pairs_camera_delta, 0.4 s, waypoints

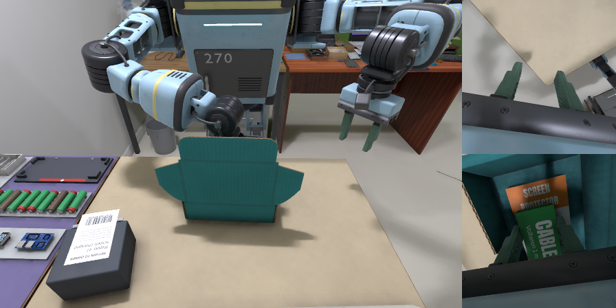R 19 88 625, 15 82 55, -6 57 -82, 51. L 298 -33 573, 2 79 62, -61 -48 63, 50. Base. Camera 1293, -1 -79 -62

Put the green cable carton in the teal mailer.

R: position x=-3 y=-35 z=-27 rotation rx=+0.5 ry=+0.0 rz=+0.0 grip=+11 | L: position x=-46 y=-2 z=-28 rotation rx=-1.5 ry=+7.8 rz=+11.9 | base forward=+0 left=+0 turn_left=+0.0
